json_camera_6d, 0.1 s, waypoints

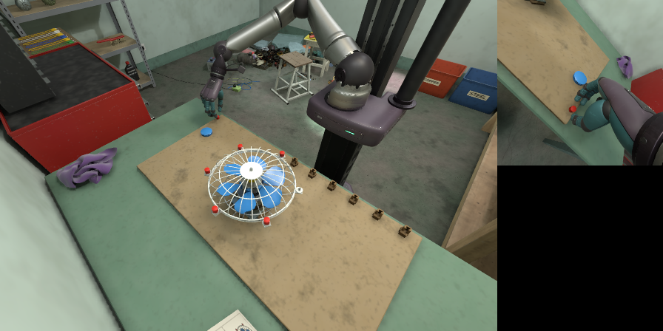R -138 -232 970, 3 65 76, -50 67 -56, 27, tips 15 26 124, 24 68 125, 6 67 125, -10 40 66, -21 39 59. Base. Camera 626, -3 -65 -76
{"arm": {"position": [-0.138, -0.232, 0.970], "rotation": [0.868, 0.356, -0.345, -0.495, 0.668, -0.556], "gripper": 0.027, "thumb": [0.015, 0.026, 0.124], "index": [0.024, 0.068, 0.125], "middle": [0.006, 0.067, 0.125], "ring": [-0.010, 0.040, 0.066], "little": [-0.021, 0.039, 0.059]}, "base": [0.000, 0.000, 0.000]}

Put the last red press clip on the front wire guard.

{"arm": {"position": [-0.137, -0.218, 0.983], "rotation": [0.869, 0.356, -0.344, -0.495, 0.666, -0.558], "gripper": 0.026, "thumb": [0.015, 0.026, 0.124], "index": [0.024, 0.068, 0.125], "middle": [0.006, 0.068, 0.125], "ring": [-0.010, 0.040, 0.066], "little": [-0.021, 0.039, 0.059]}, "base": [0.000, 0.000, 0.000]}
